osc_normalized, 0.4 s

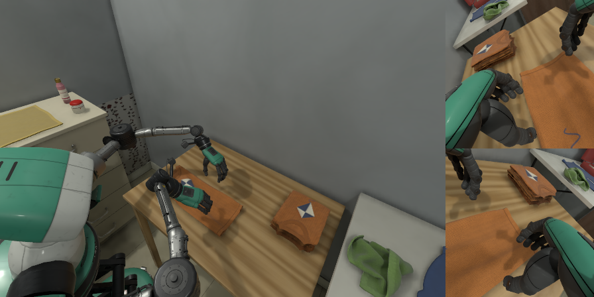R 506 115 101, 15 13 -98, 91 -41 8, 60, tips 15 9 124, 21 84 125, 4 84 125, -13 86 122, -28 87 109. L 608 237 105, -8 -19 -98, -59 80 -10, 61, tips 15 -9 124, 21 -84 126, 4 -85 126, -13 -85 122, -27 -87 109. Base. Camera 406 -407 812, 28 73 -63, 94 -34 3

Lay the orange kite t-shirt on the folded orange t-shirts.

[-0.110, 0.211, -0.089, -0.014, -0.001, -0.217, -0.24, 0.000, 0.000, 0.000, 0.000, 0.000, 0.000, 0.000, 0.000, 0.000, 0.000, 0.000, 0.000, 0.000, 0.000, 0.000, -0.071, 0.045, -0.086, -0.001, -0.003, -0.214, -0.26, 0.000, 0.000, 0.000, 0.000, 0.000, 0.000, 0.000, 0.000, 0.000, 0.000, 0.000, 0.000, 0.000, 0.000, 0.000, 0.000, 0.000, 0.000]
